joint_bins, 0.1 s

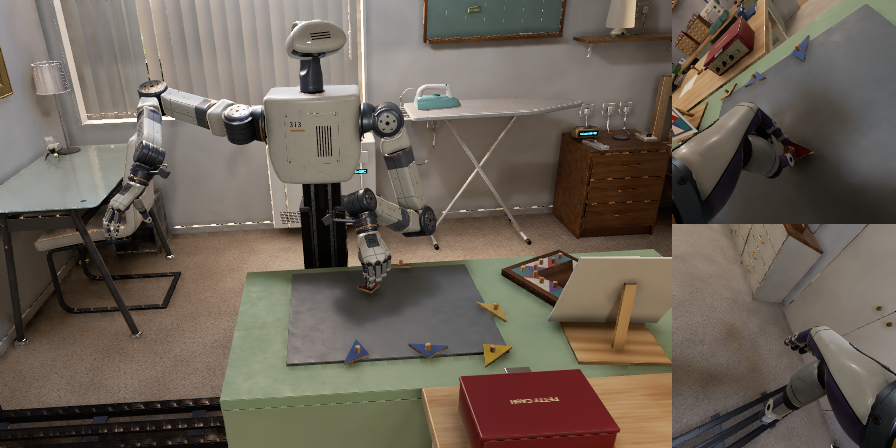R joints 67 119 -84 135 -130 55 -106, 320 -519 1021, 0 0 -100, 77 -64 0, 96, tips 15 -12 123, 21 106 124, 4 106 125, -13 107 122, -28 104 102. L joints 3 18 -29 131 -12 -101 48, 424 163 897, 0 0 -100, -94 -34 0, 2, tips 15 -33 124, 16 -57 126, 7 -44 71, -10 -40 63, -22 -39 57. Torso joints 757. Base. Camera 1745 164 1684, -91 -6 -42, -4 100 -4

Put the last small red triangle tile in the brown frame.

128 128 128 128 128 128 128 255 128 128 128 128 128 128 128 128 128 128 128 128 128 128 128 131 133 139 130 140 127 121 0 128 128 128 128 128 128 128 128 128 128 128 128 128 128 128 128 128 128 128
